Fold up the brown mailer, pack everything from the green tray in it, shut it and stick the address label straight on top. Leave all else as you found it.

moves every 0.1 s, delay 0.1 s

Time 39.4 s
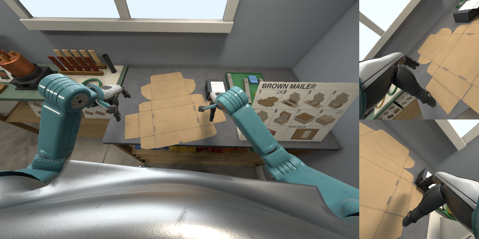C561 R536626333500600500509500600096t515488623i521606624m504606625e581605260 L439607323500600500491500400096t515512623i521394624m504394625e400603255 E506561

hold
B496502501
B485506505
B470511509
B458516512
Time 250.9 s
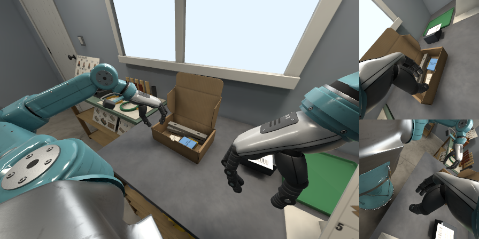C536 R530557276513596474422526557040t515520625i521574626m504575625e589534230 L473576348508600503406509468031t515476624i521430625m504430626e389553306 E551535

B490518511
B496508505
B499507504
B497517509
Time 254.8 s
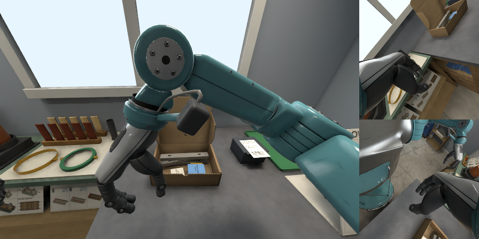C529 R482559283528596493407526475040t515520625i521574626m504575625e555537301 L391578284503600508466508406031t515476624i521430625m504430626e370555192 E500529

R501499502500502501500t500493500i500507500m500506500 L517505519498496489500t500508500i500492500m500492500
R503494515499509505500t500487500i500512500m500512500 L521507525497495487500t500513500i500487500m500487500
R506489528498518511500t500484500i500516500m500515500 L522507526497495486500t500517500i500484500m500484500
R508485537497524515500 L525507528497494484500t500518500i500483500m500483500
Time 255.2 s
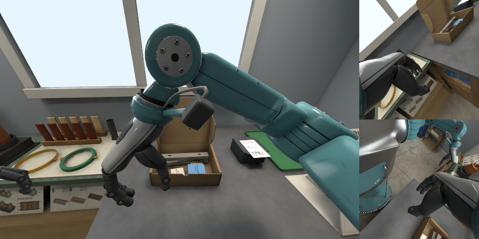C529 R483557289520597489403518487062t515508625i521586626m504586625e561538301 L399580294519598505473510404056t515488625i521417626m504418626e367553201 E500529

R509483541497527516500m500506500 L528508531496494482500t500518500i500483500m500482500
R510483542497528517500 L529509533496493482500t500518499i500486500m500482500
R510483542497529517500 L529509533496493482500m500488499
R510483541497529517500 L529509532497493482500i500494498
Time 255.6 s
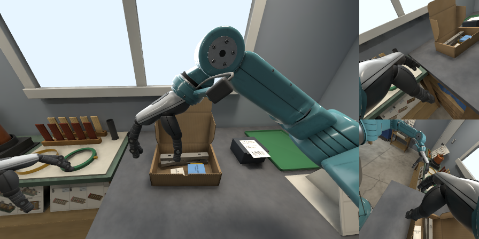C529 R486550306490598482404495527075t515502625i521592626m504591625e575542300 L412583307544590502485509402096t515510624i522398625m504396626e363550214 E500529

R509483541497529517500e527505493 L529510532497493481500i500497499
R509483541497528517500e526504492 L529510532496493481500
R510484541497528517500e521505493 L530510533496493482500
R510484540497529517500 L530510533497493482500
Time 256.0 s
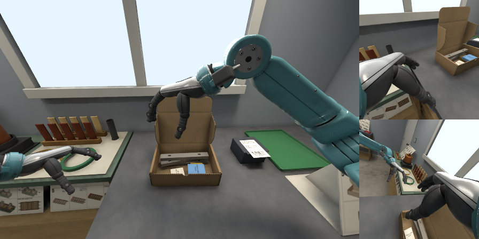C529 R489542324460591488427476564075t515502625i521592626m504592625e585544297 L426587321566575502497505400096t515512623i522395624m504394625e362550230 E500529

R509484539498529517500 L530510533497493482500
R508484539498529517500 L529510532496493481500
R507485540497528517500 L530510532496493481500
R505486544497527516500 L530511532497493482500
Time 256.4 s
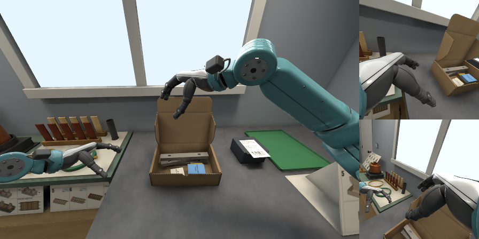C529 R491535341437578506467466588075t515502625i521592626m504592625e588545296 L439590334583555505507499400096t515512623i522395624m504394625e365552246 E500529

R502487547498524515500 L530511532497493482500
R498491550498518511500 L529511532496492482500
R494496553499512506500 L530511532496492482500
R490499554500506503500e468494509 L531511532496493482500
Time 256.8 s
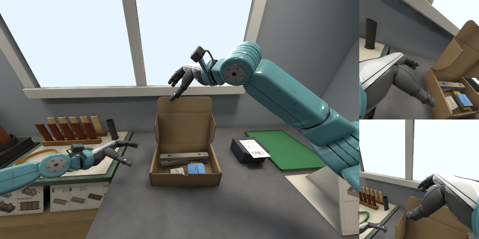C529 R491530363429567522497466594075t515502625i521592626m504592625e580546299 L452594348594532512515490402096t515512623i522395624m504394625e371560261 E500529

R488501553e465490508 L531511530497493483500
R488503549 L534508521498495487500
R490506543 L537505512499497492500e521503526
R493515533 L537503505e519492526
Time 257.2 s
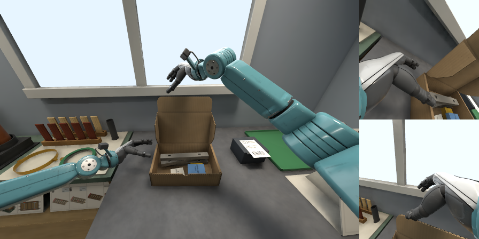C529 R486531383429566523499466594075t515502625i521592626m504592625e565542301 L467597357598514517519483403096t515512623i522395624m504394625e381569272 E500529

R495524522 L533504501e517490522
R497532515 L522512499e512501513
R499530511 L511517498e508512504
R500520506 L503514498e503511499
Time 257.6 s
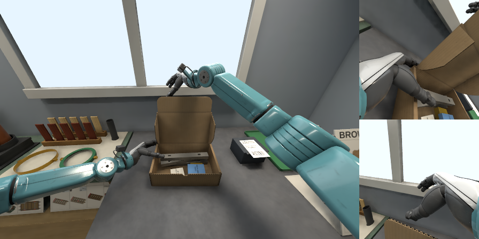C529 R485543391429566523499466594075t515502625i521592626m504592625e560546302 L477601357598513518520483403096t517512623i522395624m504394625e386569278 E500529

Le501505499
Lt494499500
Lt493499500
Lt492499500
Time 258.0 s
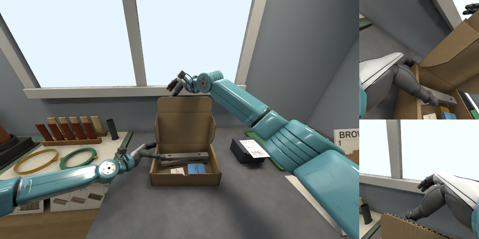C529 R485544391429566523499466594075t515502625i521592626m504592625e560548302 L477602358598514517520482404096t520513623i522395624m504394625e387570278 E500529

Lt491498500
Lt490497500
R500500501 Lt490497500
hold
R500500501 Lt491498500
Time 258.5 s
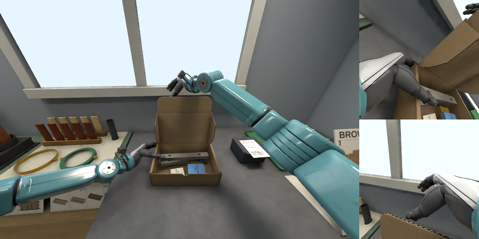C529 R485544391429566523499466594075t515502625i521592626m504592625e560547302 L477602358597514517520482404096t517512623i522395624m504394625e387569279 E500529

L501505498501500500500
Lt491498500
Lt490497500
R500500494 L501505499t489496500
R500498480
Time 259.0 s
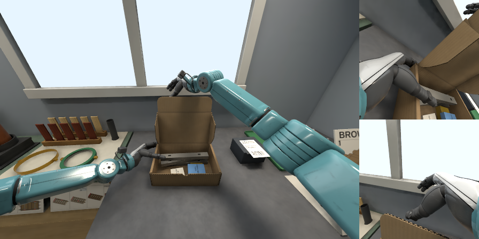C529 R485544391429566523499466594075t515502625i521592626m504592625e561548302 L477601358597514518520482404096t518513623i522395624m504394625e387568279 E500529

R501498469 Lt489496500
R502499463
R501502462
R500504462499500500500e523508495 Lt490496500
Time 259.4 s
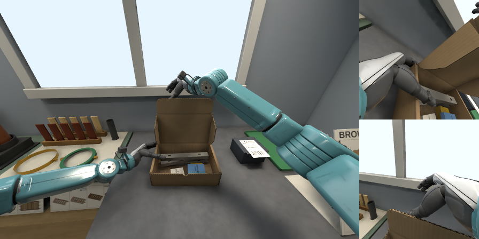C529 R486543378429566524499465594074t515502625i521592626m504592625e573552301 L477601358597514518520481404096t516512623i522395624m504394625e387568279 E500529

R499506462t501499500e520506495
R499509462
R500512463
R500515465t501499499
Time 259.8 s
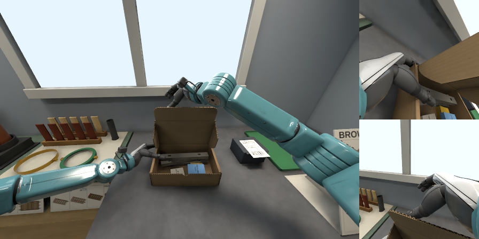C529 R486546361429566524500465594074t515503625i521592626m504592625e581557298 L477602358597514518520481404096t516512623i522395624m504394625e387568279 E500529

R499518466 Lt489496499
R499521468t500498499
R499526474495500500500t500497500e509512495
R499532483488500499500 Lt490497499
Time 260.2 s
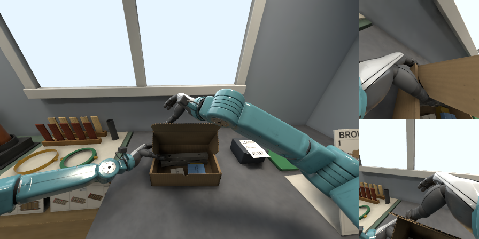C529 R486554347429566524500466594072t516505624i521592626m504592625e585563296 L477602358597514518520481404096t513511623i522395624m504394625e387568279 E500529

R499538494481499499500t499494500 Lt493497500
R499539504477499500500t498495499 Lt496497500
R500538511475500500500t497495499 Lt498497500
R500534516476500499500 Lt499496500
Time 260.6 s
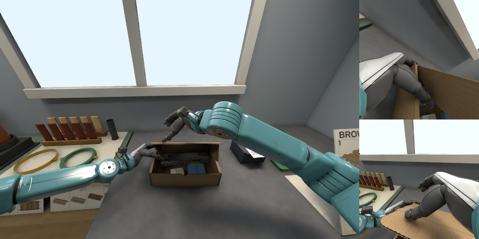C529 R486569344429570504499494600075t517502624i521592626m504592625e584566296 L477602358597515518520482404096t512511622i522395624m504394625e387568279 E500529

R500525514482500499500t496498500 Lt501497500
R500512508491500500500 Lt498497500
Rt495505501
Rt495507501 Lt498498500
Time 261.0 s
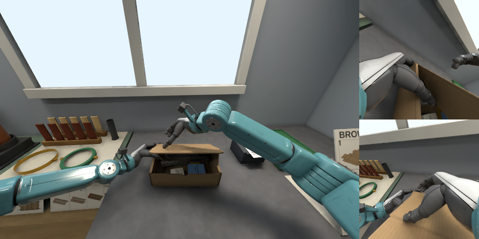C529 R486576348429569488499516599083t517494624i521592626m504592625e581566297 L477602357597514518520482404096t515510622i522395624m504394625e387569279 E500529

Rt495509501 Lt499499500
Rt494511501 Lt500499500
Rt494513501 Lt497498500
Rt494514501 Lt497498500
